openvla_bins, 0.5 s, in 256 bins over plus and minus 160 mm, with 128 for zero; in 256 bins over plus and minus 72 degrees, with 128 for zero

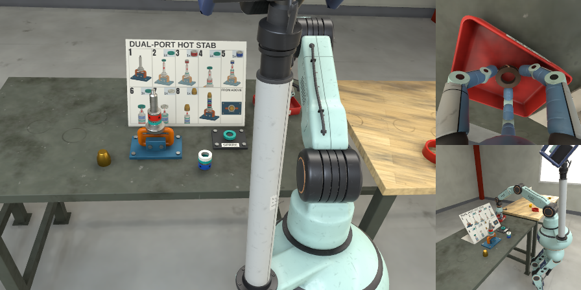R 230 -161 1486, -5 76 65, -96 13 -23, 42, tips 0 -29 146, 25 14 146, -25 14 146. Base. Camera 849, 6 -76 -65

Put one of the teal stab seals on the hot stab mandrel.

128 95 96 128 128 128 100 128 124 128 131 131 128 125 130 128 128 128 128
